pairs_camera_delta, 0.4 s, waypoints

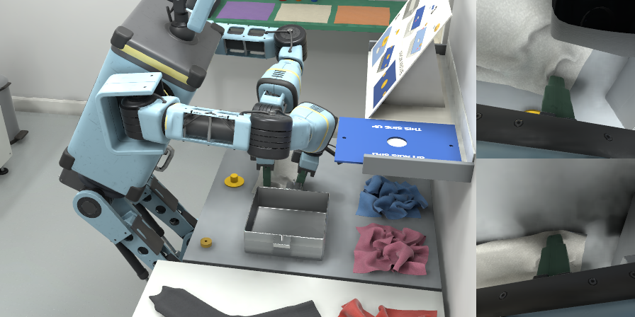R 172 74 1787, -23 80 55, -13 53 -84, 0. L 82 65 1792, 3 84 54, -13 53 -84, 0. Base. Camera 1041, -2 -84 -53

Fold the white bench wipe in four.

R: position x=+0 y=+5 z=+3 rotation rx=-0.5 ry=+0.5 rz=+0.2 | L: position x=+0 y=+3 z=+2 | base forward=+0 left=+0 turn_left=+0.0
